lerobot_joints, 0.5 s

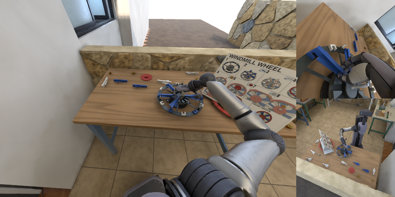R joints 148 100 43 97 -75 -69 -30, 437 -394 85, 1 9 -100, 87 49 5, 5, tips 12 31 104, 20 49 105, 5 49 105, -9 36 47. Torso joints 681. Base. Head -26 46. Camera 123 -38 536, 63 -30 -72, -43 -90 0
{"j1.pos": 148.4, "j2.pos": 100.2, "j3.pos": 43.4, "j4.pos": 97.2, "j5.pos": -74.6, "j6.pos": -69.3, "j7.pos": -30.0, "grip.pos": 7, "thumb_x.pos": 12.3, "thumb_y.pos": 30.8, "thumb_z.pos": 104.1, "index_x.pos": 20.4, "index_y.pos": 48.6, "index_z.pos": 104.7, "middle_x.pos": 4.7, "middle_y.pos": 48.8, "middle_z.pos": 105.1, "ring_x.pos": -8.6, "ring_y.pos": 36.0, "ring_z.pos": 47.2, "t1.pos": 681.5, "forward.pos": 0.0, "left.pos": 0.0, "turn_left.pos": 0.0, "pan.pos": -25.7, "tilt.pos": 45.7}

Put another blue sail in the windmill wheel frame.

{"j1.pos": 147.5, "j2.pos": 100.8, "j3.pos": 42.1, "j4.pos": 97.2, "j5.pos": -74.8, "j6.pos": -67.4, "j7.pos": -31.1, "grip.pos": 0, "thumb_x.pos": 14.2, "thumb_y.pos": 44.8, "thumb_z.pos": 99.1, "index_x.pos": 18.9, "index_y.pos": 42.2, "index_z.pos": 102.7, "middle_x.pos": 4.4, "middle_y.pos": 41.8, "middle_z.pos": 101.9, "ring_x.pos": -8.6, "ring_y.pos": 35.6, "ring_z.pos": 47.9, "t1.pos": 681.5, "forward.pos": 0.2, "left.pos": -0.1, "turn_left.pos": 0.0, "pan.pos": -25.6, "tilt.pos": 45.7}
